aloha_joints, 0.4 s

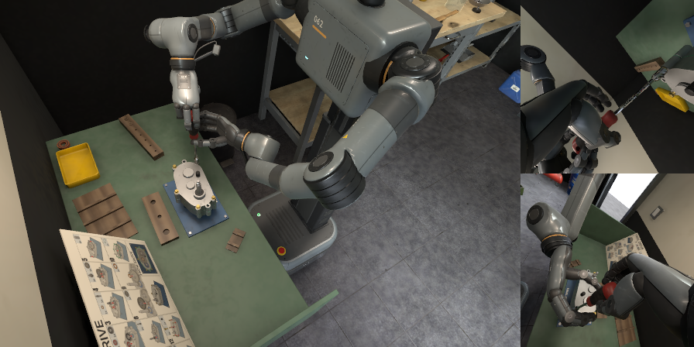R joints 22 47 -15 111 -106 81 151, 468 -112 1151, -1 0 -100, 41 91 -1, 32, tips 16 22 123, 26 70 125, 6 72 125, -13 42 61. L joints 75 36 -119 103 -65 -52 51, 467 -112 1084, 94 -35 -1, 35 93 14, 52, tips 17 -12 123, 27 -81 125, 6 -81 124, -16 -81 121. Torso joints 844. Base. Camera 682 495 1807, -36 -45 -82, -86 50 10
[1.305, 0.632, -2.081, 1.798, -1.137, -0.905, 0.885, 0.54, 0.017, -0.012, 0.123, 0.027, -0.081, 0.125, 0.006, -0.081, 0.124, -0.016, -0.081, 0.121, 0.392, 0.814, -0.265, 1.931, -1.849, 1.406, 2.634, 0.34, 0.016, 0.022, 0.123, 0.026, 0.070, 0.125, 0.006, 0.072, 0.125, -0.013, 0.042, 0.061, 0.844, 0.000, 0.000, 0.000]

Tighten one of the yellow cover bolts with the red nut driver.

[1.305, 0.633, -2.081, 1.800, -1.137, -0.906, 0.884, 0.55, 0.017, -0.012, 0.123, 0.026, -0.081, 0.124, 0.006, -0.081, 0.124, -0.016, -0.081, 0.121, 0.657, 0.739, -0.458, 1.566, -1.537, 1.742, 1.790, 0.33, 0.017, 0.022, 0.123, 0.025, 0.070, 0.125, 0.006, 0.071, 0.125, -0.013, 0.041, 0.066, 0.844, 0.000, 0.000, 0.000]
